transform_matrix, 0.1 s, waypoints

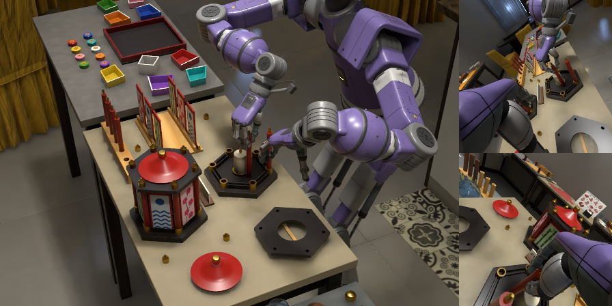R 399 96 113, 0 0 -100, 94 35 0, 11, tips 15 32 125, 24 57 126, 6 58 125, -10 40 66. L 415 364 223, 1 0 -100, -36 93 0, 96, tips 15 12 123, 21 -106 124, 4 -106 125, -13 -107 122. Base. Camera 1036 1502 1270, -30 -73 -61, -92 39 -2
right matrix: -0.353 0.936 0.000 0.399 0.936 0.353 0.001 0.096 0.001 0.001 -1.000 0.113; gripper: 0.011; thumb: 0.015 0.032 0.125; index: 0.024 0.057 0.126; middle: 0.006 0.058 0.125; ring: -0.010 0.040 0.066
left matrix: -0.935 -0.356 0.006 0.415 -0.356 0.935 0.000 0.364 -0.006 -0.003 -1.000 0.223; gripper: 0.096; thumb: 0.015 0.012 0.123; index: 0.021 -0.106 0.124; middle: 0.004 -0.106 0.125; ring: -0.013 -0.107 0.122
base: 0.000 0.000 0.000

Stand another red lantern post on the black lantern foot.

right matrix: -0.353 0.936 0.000 0.399 0.936 0.353 0.001 0.096 0.001 0.001 -1.000 0.114; gripper: 0.000; thumb: 0.016 0.043 0.122; index: 0.023 0.057 0.125; middle: 0.006 0.053 0.124; ring: -0.010 0.040 0.063
left matrix: -0.932 -0.362 0.003 0.415 -0.362 0.932 -0.001 0.364 -0.003 -0.002 -1.000 0.223
